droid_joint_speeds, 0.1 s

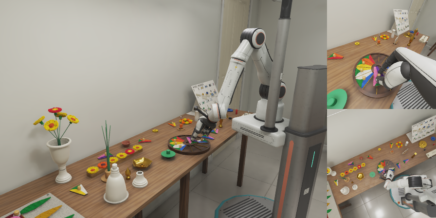R joints -87 29 130 132 -60 30, 273 406 89, 31 34 -89, 74 -67 0, 2, tips 21 48 177, 23 79 178, 10 64 90, -14 61 80, -31 60 72. Torso joints 578. Base. Camera -822 1271 681, 82 -49 -29, -51 -86 1

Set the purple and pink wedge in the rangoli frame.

[-0.11, 0.19, -0.13, 0.27, -0.07, 0.08, 1.00, 0.000, 0.000, 0.000, 0.000, 0.000, 0.000, 0.000, 0.000, 0.000, 0.000, 0.000, 0.000, 0.000, 0.000, 0.000, 0.000, 0.000, 0.000, 0.00]
